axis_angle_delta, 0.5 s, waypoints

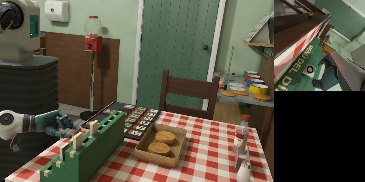R 441 -436 87, 97 -20 -12, 21 98 0, 30, tips 15 15 125, 15 74 126, 7 45 64, -10 43 57, -22 42 51. Base. Camera 722 -1199 498, -8 95 -29, 99 10 7

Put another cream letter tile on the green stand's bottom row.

position: -0.3 4.7 1.2; rotation: 0.42 0.80 0.42 7.8; gripper: 3.1; thumb: 0.0 0.0 0.0; index: 0.0 0.5 -0.1; middle: 0.0 0.0 1.0; ring: 0.0 -0.1 0.8; little: 0.1 -0.2 0.6
base: 0.0 0.0 0.0
